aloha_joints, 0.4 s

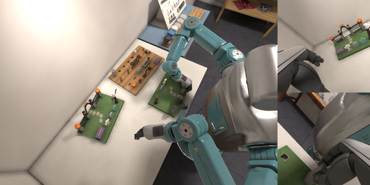R joints 110 60 -113 125 131 -77 -102, 288 -208 76, -12 10 -99, -89 43 16, 17, tips 15 29 124, 21 62 125, 3 61 126. L joints 137 38 -94 106 86 -85 68, 535 142 323, 0 0 -100, -100 0 0, 96, tips 15 12 123, 21 -106 124, 4 -106 125. Torso joints 204. Base. Camera 576 255 941, 2 -45 -89, -100 0 -2
[2.384, 0.667, -1.638, 1.856, 1.498, -1.486, 1.194, 1.00, 0.015, 0.012, 0.123, 0.021, -0.106, 0.124, 0.004, -0.106, 0.125, 1.916, 1.055, -1.967, 2.181, 2.280, -1.343, -1.785, 0.18, 0.015, 0.029, 0.124, 0.021, 0.062, 0.125, 0.003, 0.061, 0.126, 0.204, 0.000, 0.000, 0.000]

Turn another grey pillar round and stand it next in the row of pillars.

[2.384, 0.666, -1.638, 1.856, 1.498, -1.486, 1.194, 1.00, 0.015, 0.012, 0.123, 0.021, -0.106, 0.124, 0.004, -0.106, 0.125, 1.919, 1.057, -1.965, 2.183, 2.280, -1.344, -1.782, 0.18, 0.015, 0.028, 0.124, 0.021, 0.063, 0.125, 0.003, 0.062, 0.126, 0.204, 0.000, 0.000, 0.000]
